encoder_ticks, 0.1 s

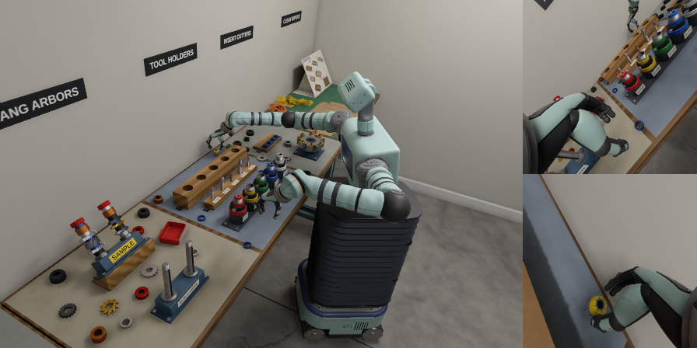R joints 66 54 -38 58 73 -70 43, 705 -400 54, 0 0 -100, 99 -17 0, 44, tips 12 11 105, 20 68 106, 6 67 105. L joints 89 107 -73 117 126 -56 8, 475 329 202, 0 -1 -100, -81 59 0, 40, tips 13 -13 105, 20 -66 105, 5 -66 106. Torso joints 183. Base. Camera 590 1303 1002, -7 -84 -55, -100 4 6
2798,2667,1615,2705,2884,1256,2533,44,12,11,105,20,68,106,6,67,105,3062,3266,1215,3384,3479,1406,2144,40,13,-13,105,20,-66,105,5,-66,106,183,0,0,2048

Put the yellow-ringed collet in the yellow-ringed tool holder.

2784,2657,1613,2695,2869,1282,2524,44,13,11,105,20,68,106,6,67,105,3062,3266,1215,3384,3479,1406,2144,40,13,-13,105,20,-66,105,5,-66,106,183,0,0,2048
